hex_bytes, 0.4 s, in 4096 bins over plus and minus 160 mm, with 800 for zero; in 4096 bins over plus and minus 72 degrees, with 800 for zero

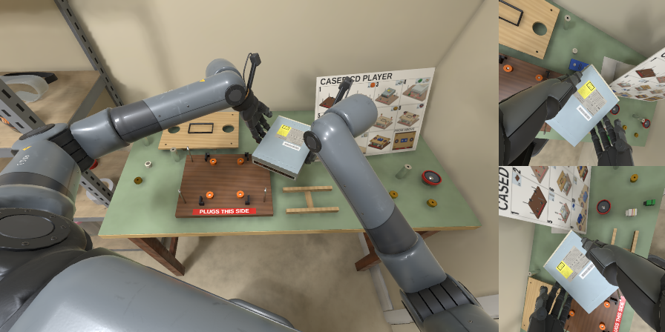R 123 446 452, -69 44 57, 56 82 5, 28, tips 58 103 74, 33 142 96, 6 153 101, -22 144 97. L 94 444 469, 87 39 -31, 21 -85 -48, 28, tips 58 -103 74, 33 -143 96, 6 -153 101, -22 -144 97. Base. Camera 1493, 0 80 60, 100 0 0

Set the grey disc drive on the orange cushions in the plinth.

800800800800800800DC780080080080080080D8008008007F38117F7800800800800800800DC6800800800800800800800800800800800800800800840
